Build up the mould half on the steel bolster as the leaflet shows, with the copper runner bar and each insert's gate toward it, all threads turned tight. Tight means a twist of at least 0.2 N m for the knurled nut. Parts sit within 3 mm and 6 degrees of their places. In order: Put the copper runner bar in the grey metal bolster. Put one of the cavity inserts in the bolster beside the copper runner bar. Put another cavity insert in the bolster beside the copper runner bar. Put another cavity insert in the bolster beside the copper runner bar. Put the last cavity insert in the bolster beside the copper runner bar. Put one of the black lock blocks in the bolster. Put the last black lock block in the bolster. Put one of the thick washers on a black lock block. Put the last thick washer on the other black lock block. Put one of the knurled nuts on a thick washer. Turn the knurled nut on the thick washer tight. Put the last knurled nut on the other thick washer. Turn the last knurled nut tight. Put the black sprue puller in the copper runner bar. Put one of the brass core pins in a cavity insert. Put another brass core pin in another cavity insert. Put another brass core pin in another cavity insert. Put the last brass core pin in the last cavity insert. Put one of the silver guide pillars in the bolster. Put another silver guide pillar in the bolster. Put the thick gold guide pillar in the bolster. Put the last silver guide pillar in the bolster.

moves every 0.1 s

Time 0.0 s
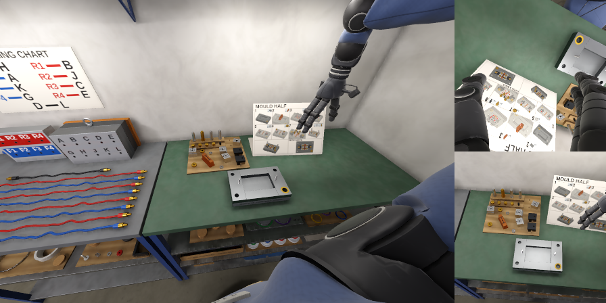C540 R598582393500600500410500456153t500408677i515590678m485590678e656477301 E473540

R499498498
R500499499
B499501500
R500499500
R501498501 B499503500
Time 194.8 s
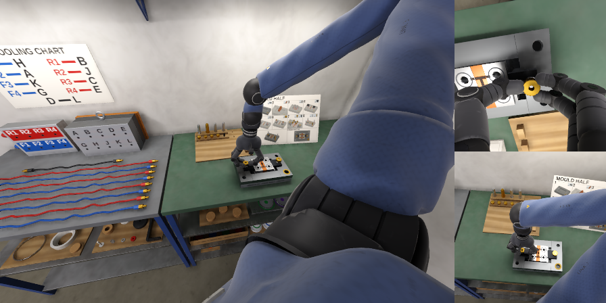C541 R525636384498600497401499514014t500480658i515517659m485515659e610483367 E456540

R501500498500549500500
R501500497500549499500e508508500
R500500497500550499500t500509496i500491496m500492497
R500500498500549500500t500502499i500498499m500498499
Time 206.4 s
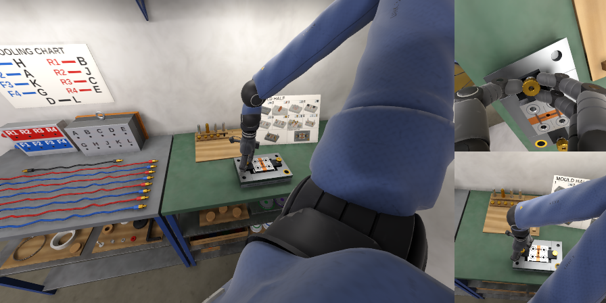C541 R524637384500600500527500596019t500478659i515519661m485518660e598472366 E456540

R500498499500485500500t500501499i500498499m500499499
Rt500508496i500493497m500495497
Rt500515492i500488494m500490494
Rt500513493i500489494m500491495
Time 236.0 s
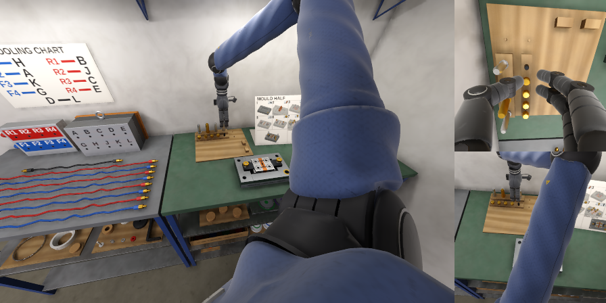C541 R495625462502600494519493402022t500477676i515521678m485522678e558484389 E456540

R500525501500478501500e487513509
R501520499501486501500t500502500i500499500m500498500
R500510498t500505498i500496499m500496499
R500502498t500502500i500499500m500498500
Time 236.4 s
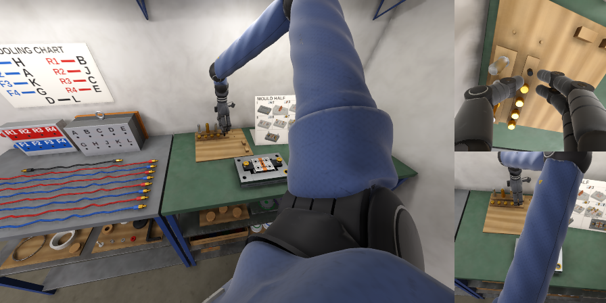C541 R495634463502600494542494409020t500478676i515521678m485521678e554487391 E456540

R500498498500500500500t500506498i500496499m500496499
Rt500498501i500501501m500501501
Rt500499501m500501501
hold
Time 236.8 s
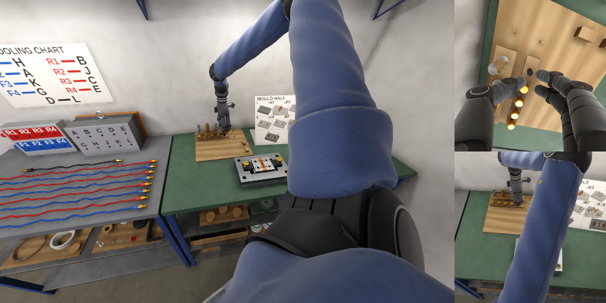C541 R495634463502600494542494409016t500480676i515519678m485519677e554487391 E456540

hold
hold
R499504498501500500500
R499510497
R499516498
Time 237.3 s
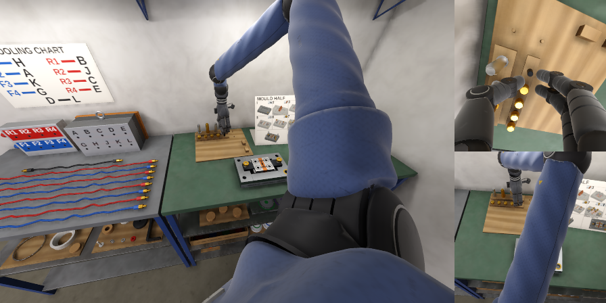C541 R495636463502600495542494409019t500479677i515520678m485520678e554488392 E456540

R499517499
R500514498
R501509498
hold
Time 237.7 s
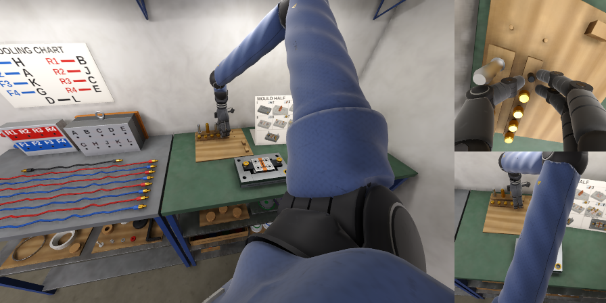C541 R495643462502600495542494409019t500479677i515520678m485520678e553492394 E456540

R500499498
R500499498t500504500i500496500m500496500
R500499499t500505500i500495500m500495500
Rt500505500m500495500
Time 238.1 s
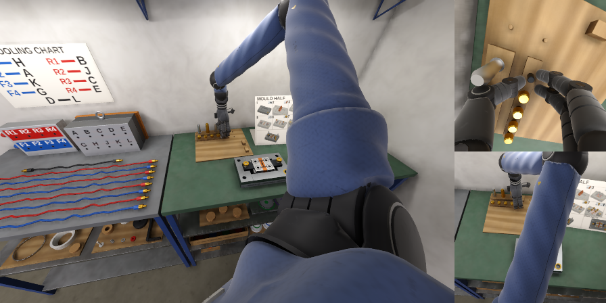C541 R495643463502600495542494409014t500481677i515518678m485518678e553492394 E456540

Rt500505500i500494500m500495500
Rt500501500i500494500m500495500
Rm500495500
Ri500499500m500494500
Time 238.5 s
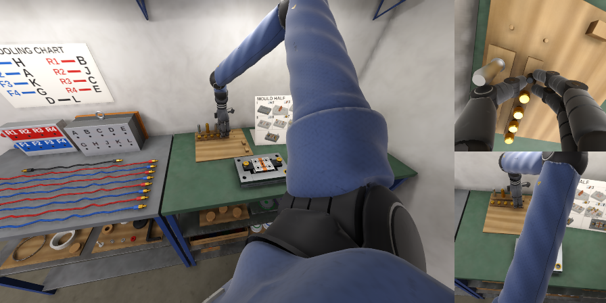C541 R495643463502600495542494409008t500483677i515514679m485512678e553492394 E456540

Rt500500499m500494499
Rt500506498i500496499m500498499
Rt500509497i500493498m500497498
R500498498t500512496i500491497m500496498
